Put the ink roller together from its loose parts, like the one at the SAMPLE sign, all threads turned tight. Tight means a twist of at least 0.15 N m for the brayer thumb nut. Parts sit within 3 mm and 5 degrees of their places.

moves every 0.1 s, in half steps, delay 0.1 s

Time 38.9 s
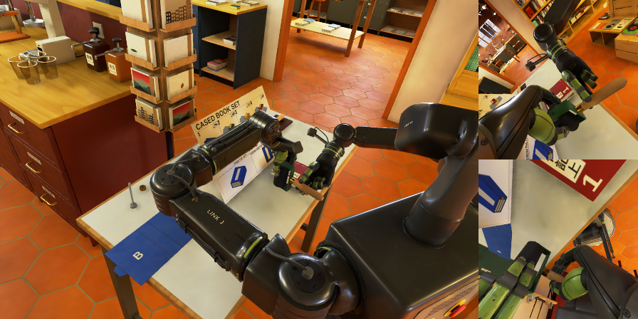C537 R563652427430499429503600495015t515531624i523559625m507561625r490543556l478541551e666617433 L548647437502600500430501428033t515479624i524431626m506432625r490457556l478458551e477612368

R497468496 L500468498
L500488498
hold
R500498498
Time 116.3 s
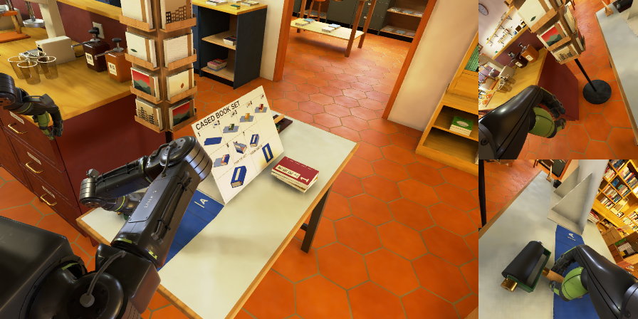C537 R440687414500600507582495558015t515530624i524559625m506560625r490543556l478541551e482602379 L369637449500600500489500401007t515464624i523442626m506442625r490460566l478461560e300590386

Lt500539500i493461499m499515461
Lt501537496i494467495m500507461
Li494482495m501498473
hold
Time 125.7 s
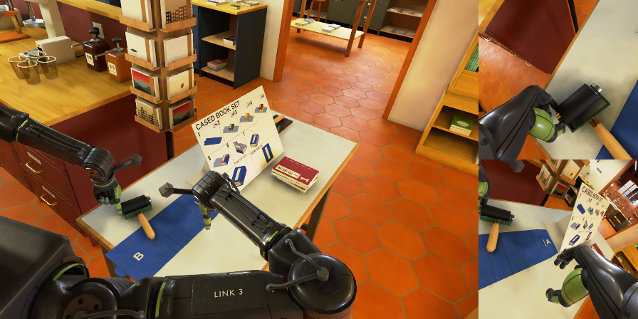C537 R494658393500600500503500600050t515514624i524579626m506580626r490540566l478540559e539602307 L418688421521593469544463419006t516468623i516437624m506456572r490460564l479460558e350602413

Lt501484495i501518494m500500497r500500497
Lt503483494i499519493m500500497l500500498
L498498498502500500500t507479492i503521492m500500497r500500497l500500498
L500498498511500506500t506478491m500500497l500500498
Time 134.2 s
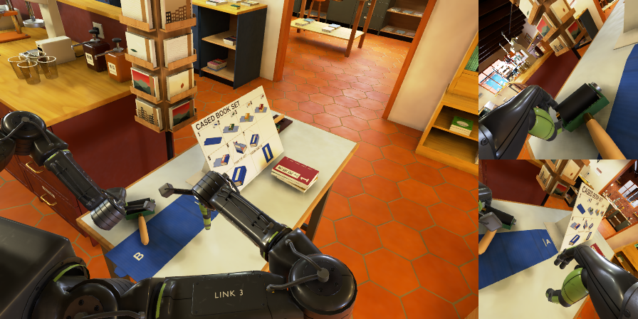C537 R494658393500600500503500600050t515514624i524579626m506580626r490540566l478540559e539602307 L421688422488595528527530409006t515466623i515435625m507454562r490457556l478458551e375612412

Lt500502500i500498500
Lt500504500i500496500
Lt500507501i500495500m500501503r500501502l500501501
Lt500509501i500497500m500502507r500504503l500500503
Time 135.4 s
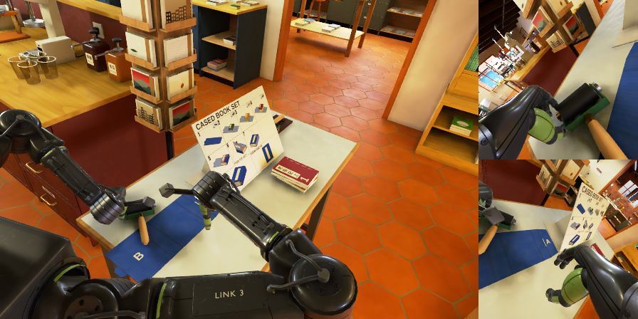C537 R494658393500600500503500600050t515514624i524579626m506580626r490540566l478540559e539602307 L421688422491598519528520406018t514476624i515429626m507457573r490459565l479461559e371611413

L495496505467500485500r500501501
L497498507467500487500
L497498507467500487500
L497498507467500487500e458498501
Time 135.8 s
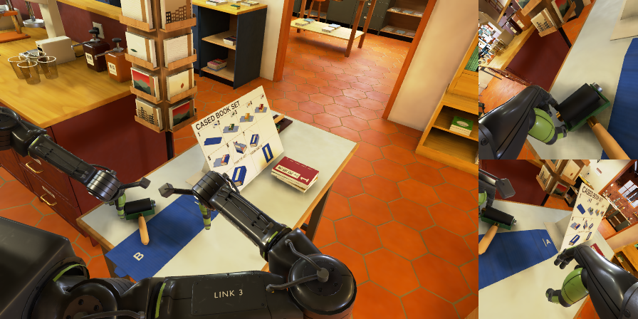C537 R494658393500600500503500600050t515514624i524579626m506580626r490540566l478540559e539602307 L421688422502600494529494405019t514477624i515429626m507457574r490460566l479461559e359611414

L497498507467500485500
L497498507467500485500
L496500503474500490500t501500500
hold
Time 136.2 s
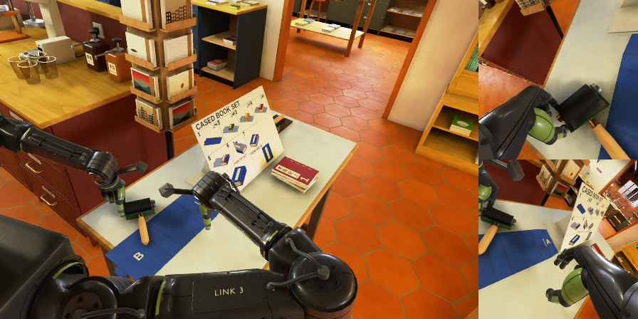C537 R494658393500600500503500600050t515514624i524579626m506580626r490540566l478540559e539601307 L421688423512595471527468409019t514477624i515429626m507457574r490460566l479461559e350611414

hold
hold
hold
hold
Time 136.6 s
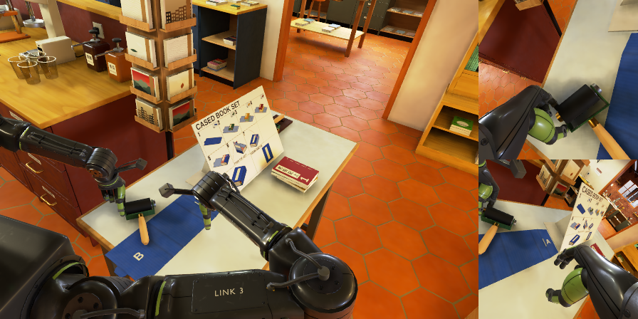C537 R494658393500600500503500600050t515514624i524579626m506580626r490540566l478540559e539601307 L421687422513594468527466410019t515477624i515429626m507457574r490460566l479461559e348612414

L498500500500504498500t500490500i500506500
L498500500500506498500
L498498500500504500500t500496500i500507500
Lt500497500i500507500
Lt501493498i502510497r500500499l500500499
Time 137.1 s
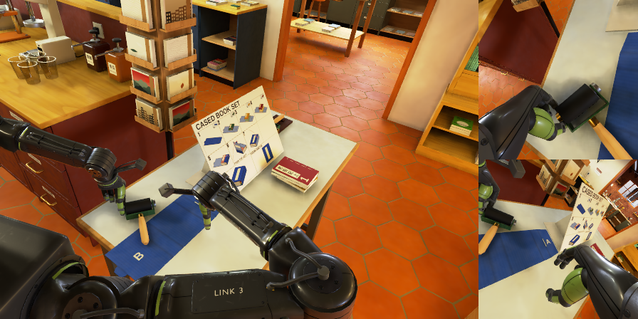C537 R494658393500600500503500600050t515514624i524579626m506580626r490540566l478540559e539601307 L421688423512594468524465409009t515469624i515434626m507457574r490460566l479461559e348612414

L498498498t501486495i502514495m500500497r500500497l501500497
Lt501488496i502510496
L498498498502500500500t501488497i502511497m500500497r500500497l501499497
L500498498513500504500t501486496i502514496m500500497r500500497
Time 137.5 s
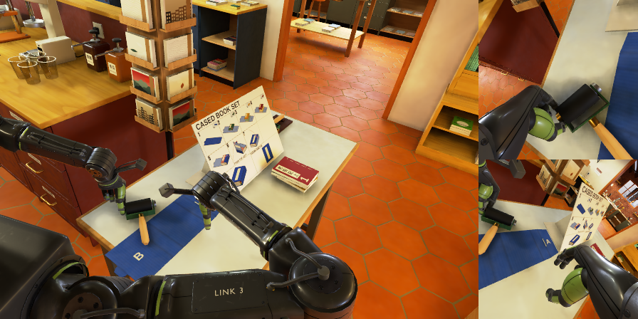C537 R494658393500600500503500600050t515514624i524579626m506580626r490540566l478540559e539601307 L421688423512594468524465409007t515468624i515437625m507457571r490460564l479461557e348612414

L501496496524500508500m500500497r500500497l500500498
L501496494528500510500m500500497r500500497l500500498
L501496494528500510500m500500497r500500497l500500498
L501498494528500510500t501488497m500500497l500499498
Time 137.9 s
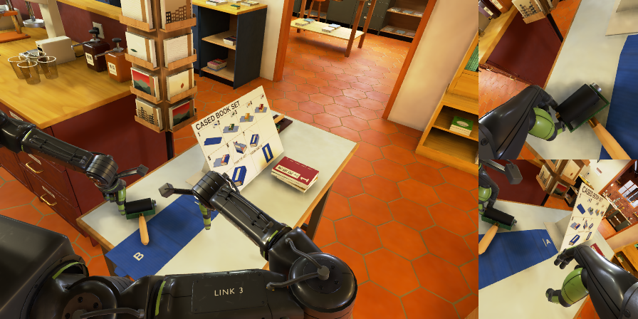C537 R494658393500600500503500600050t515514624i524579626m506580626r490540566l478540559e539601307 L421688423507598481526480406006t515467624i515436626m507457568r491460560l479460554e352611414

L501498494528500510500
L501500492526500510500t501490497i502514496m500499498r499499498l500499498e546492497
L501498492528500512500m500499498
L499498492528500512500t501491498i502513496r500499499l500499499
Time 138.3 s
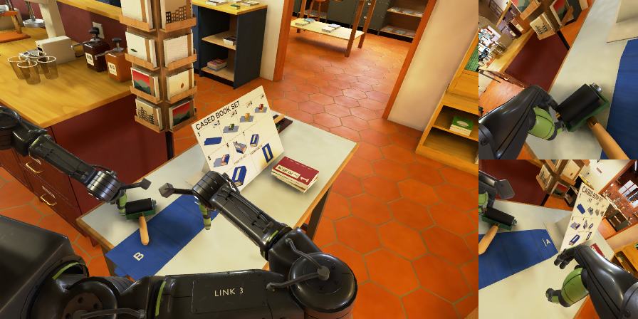C537 R494658393500600500503500600050t515514624i524579626m506580626r490540566l478540559e539602307 L422688422500600501527501404005t515466624i515436626m507456565r490460558l479459552e361610414

L499500494528500510500t501492498m499499499r500498499
L499502494528500510500t501493498
L501500494526500510500
L499500496515500508500i502513496
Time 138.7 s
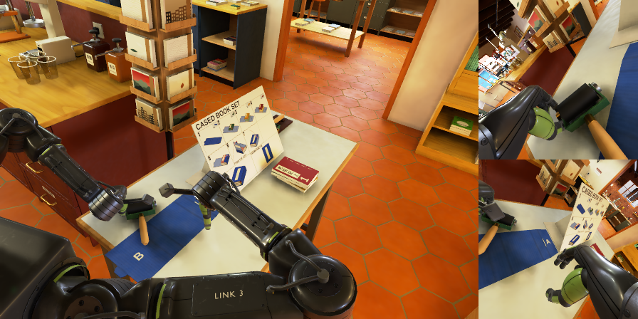C537 R494658393500600500503500600050t515514624i524579626m506580626r490540566l478540559e539602307 L422688422492597522525523406006t515466623i515436626m506455563r490458556l478458551e371611413

hold
L498498498502500500500
hold
hold
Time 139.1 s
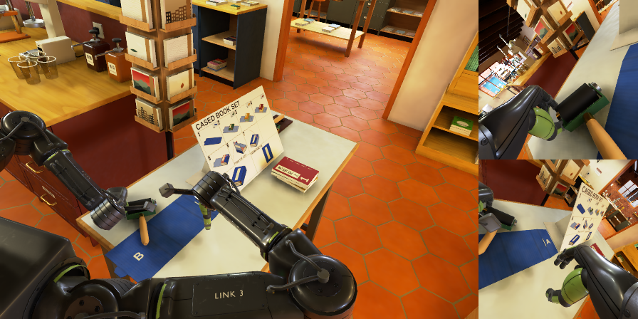C537 R494658393500600500503500600050t515514624i524579626m506580626r490540566l478540559e539602307 L422688422489595528524530408006t515466623i515435626m506455563r490458556l478458551e374612412

Lt501494499i502511497
Lt500498499i500504499
Lt500501500i500499500
Lt500503500i500497500
Lt500505500i500495499
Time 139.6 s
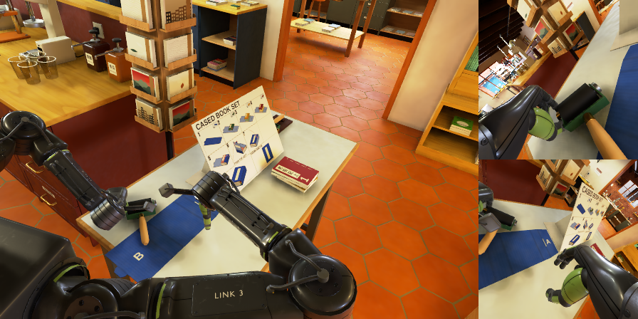C537 R494658393500600500503500600050t515514624i524579626m506580626r490540566l478540559e539602307 L422688422489595528524530408007t515467623i515434626m506455563r490458556l478458551e374612412

Lt500509500i500495499m500502503r500500503l501502502
Lt500508501i500497500m500500506r500501504l500501503
L496498499t500505501m500500507r500502507l500502505
Li500501500m500500506r500500504
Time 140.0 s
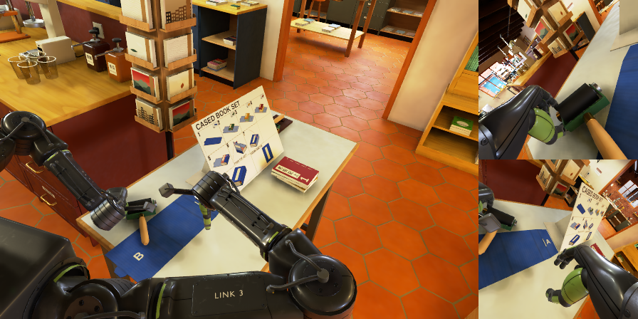C537 R494658393500600500503500600050t515514624i524579626m506580626r490540566l478540559e539602307 L422688422489595529524530408017t515475624i515429625m506456566r490458559l479460553e375612412

Lm500500502r500500503
L498498500498500498500m500500502r500500502l501500502
L496498501487500494500m500500502
L494496503474500490500m500501503r500500502l500500502
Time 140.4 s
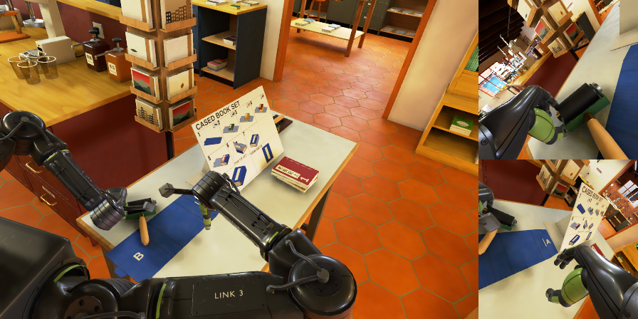C537 R494658393500600500503500600050t515514624i524579626m506580626r490540566l478540559e539602307 L422688422489595528525530408019t515476624i515429625m506456571r490459563l478461557e374612412

L493496505468500489500m500500502l500500502
L495496507467500487500r500501501e448488506
L497496507467500487500r500501501
L499496506467500487500m500500501
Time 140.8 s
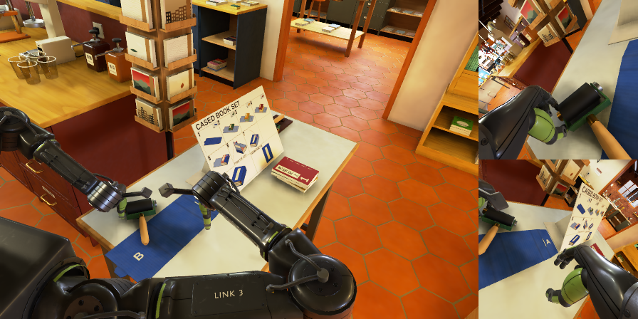C537 R494658393500600500503500600050t515514624i524579626m506580626r490540566l478540559e539602307 L421688422497600507526507404019t515477624i515429625m506457574r490459565l478461559e363610414

L497500505466500487500
L497498505466500487500
L497498507467500487500
L497498507470500489500
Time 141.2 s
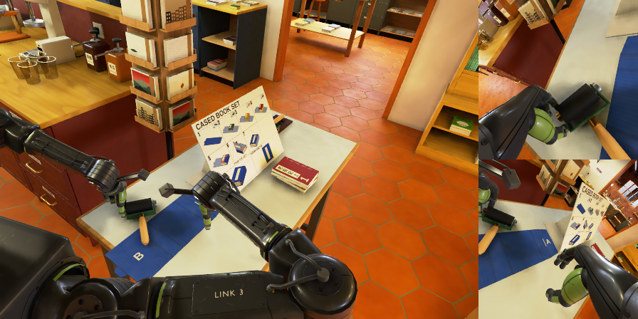C537 R494658393500600500503500600050t515514624i524579626m506580626r490540566l478540559e539602307 L422688423507598481526480405019t515477624i515429625m506457574r490460566l479461560e353611414

L498498502481500493500
L498498500
hold
hold
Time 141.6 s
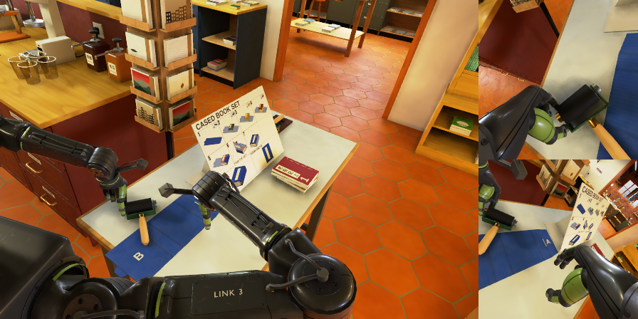C537 R494658393500600500503500600050t515514624i524579626m506580626r490540566l478540559e539602307 L422687423512594468524466409019t515477624i515429625m506457574r490460566l479461560e349612414

L498498498500502500500t500494500i500506500
L498500500500504500500t500497500i500503500
L498500500500504498500t501487497i502512497m500500498r500500498l500500498
Lt502477492i503523492m500500497r500500497
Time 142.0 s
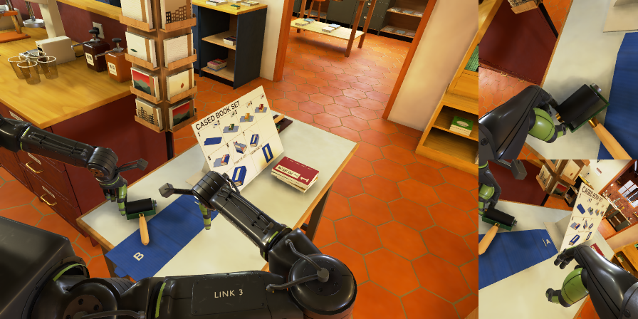C537 R494658393500600500503500600050t515514624i524579626m506580626r490540566l478540559e539602307 L422688423511594467522466409013t515473624i515433625m506457574r490460566l479461560e348612414

Lt503472489i504528489m500500497r500500497l501500497
Lt502482494i503519493m500500497r500500497
Lt500487496i500515495m500500497r500500497l501499498
L498496498504500501500t502485495i497518493m500500497r500500497l501499498
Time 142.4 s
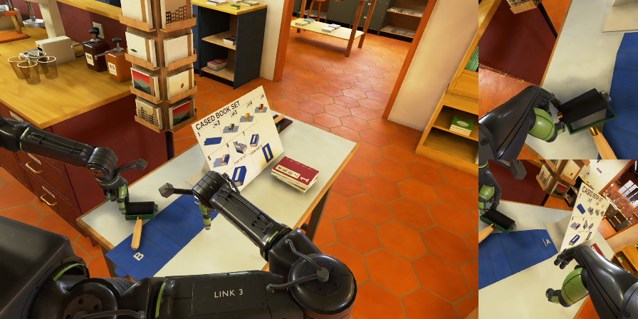C537 R494658393500600500503500600050t515514624i524579626m506580626r490540566l478540559e539602307 L422688423512594467522465409006t514467623i519437625m506457570r490460562l479461556e348613414

L500496498513500504500t505487496i500515495m500500497r500500497l500500498
L501496496523500506500t506484495i501517494m500500497l500500498
L501496494528500510500t507481493i502520492m500500497r500499497l500500498e535484500
L501498494528500510500t507478492i503523491m500500497l500499498
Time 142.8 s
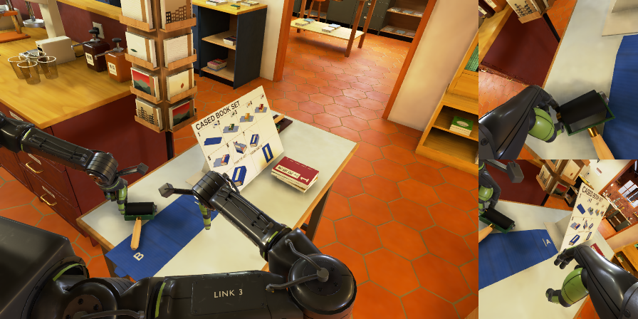C537 R494658393500600500503500600050t515514624i524579626m506580626r490540566l478540559e539602307 L422687423508597478523477405006t513468623i516437624m506457566r490460559l479460554e351612414

L501500494528500510500t508475490i505525489m500499498l500499498
L501500494528500510500m500499498r499499499
L501500494528498510500m500499499l500499499
L499500494528498510500r499499499
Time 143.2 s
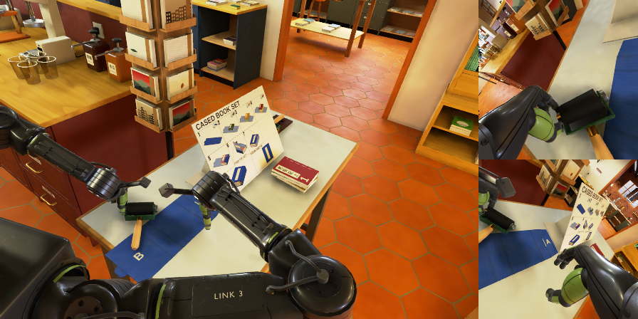C537 R494658393500600500503500600050t515514624i524579626m506580626r490540566l478540559e539602307 L422688423501600498523498403005t513467623i515438624m506456563r490459557l478459551e358610414

L499502492528500512500
L499502494528500512500
L499502494528500510500
L499502494528498508500e551508490
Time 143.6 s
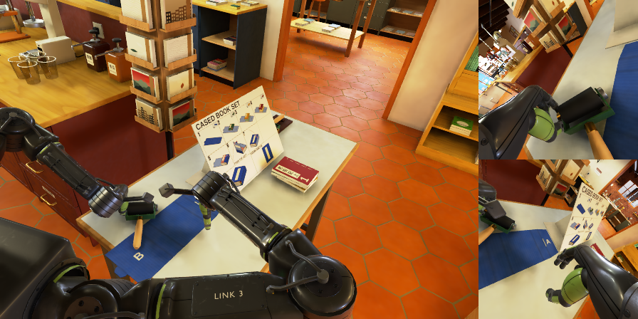C537 R494658393500600500503500600050t515514624i524579626m506580626r490540566l478540559e539602307 L422688423493598519523520405005t514466622i515437624m506455563r490458556l478458551e368610413

L499502496517498505500
Lt507478492r500499500
hold
hold
Lt504489496i502514495
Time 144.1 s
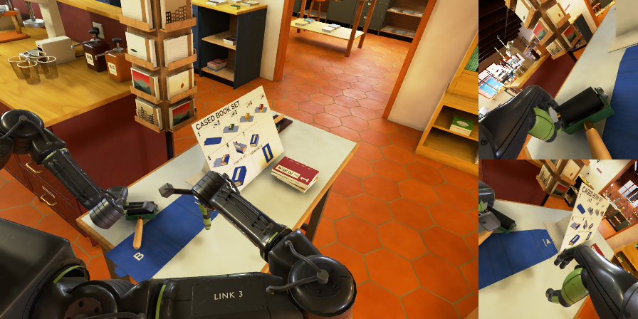C537 R494658393500600500503500600050t515514624i524579626m506580626r490540566l478540559e539602307 L422687422490595528522530407004t514465622i515437625m506455563r490458556l478458551e374611412

L496504499t500500499i499500500r500501500
Lt500502500i500498500
Lt500504500i500496500
L494502503487500496500t500505501i500496500
L495500505472500492500
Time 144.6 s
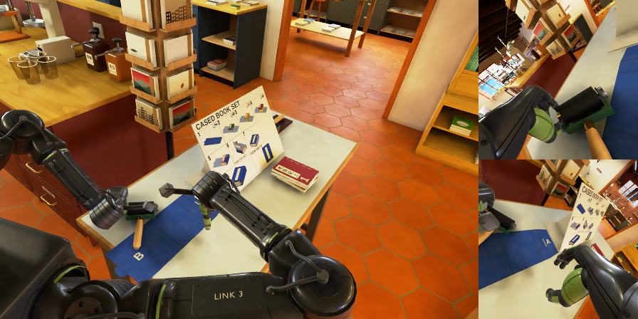C537 R494658393500600500503500600050t515514624i524579626m506580626r490540566l478540559e539602307 L422688422490595528522530407008t513467622i515433625m506455563r490458556l478458551e374611412

L493496505468500489500t501503500i500501500
L495496505468500489500t501504500i500501500m500501503r500501502l500501502
L497496505466500487500t501504501i500499500m500501507r500501504l501502503
L497496507466500487500t501504501m500502507r500501507l501502506e454496503
